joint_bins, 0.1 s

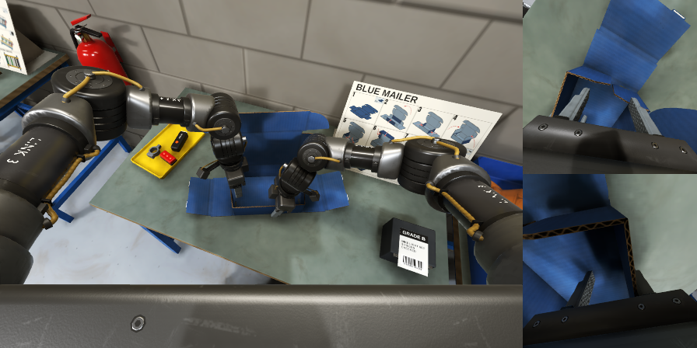R joints 58 16 -93 86 -59 -23 58, 448 -44 16, 2 26 -97, -100 -2 -2, 56. L joints 78 9 -110 85 -67 -10 93, 492 83 83, 1 -1 -100, 95 30 0, 70. Torso joints 862. Base. Head 0 58. Camera 115 0 744, 53 0 -85, 0 -100 0

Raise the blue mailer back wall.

128 128 128 128 128 128 128 131 129 127 126 120 127 142 109 151 128 128 128 128 128 128
